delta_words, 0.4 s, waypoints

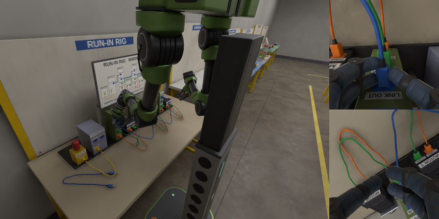R 173 599 1238, -38 91 18, -85 -26 -46, 6, tips 0 -12 146, 12 11 146, -12 11 147. L -291 695 943, -5 100 7, -71 1 -71, 9, tips 0 12 144, 12 -13 146, -12 -14 147. Base. Camera 843, 2 50 87, 100 -5 0

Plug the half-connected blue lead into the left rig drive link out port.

R left 2 down 1 away 1 tipaway 0 open 1t500500500i500500501m500500499 L right 3 near 1 tipleft 1 close 9t500487494i500512495m500513495 B500500500
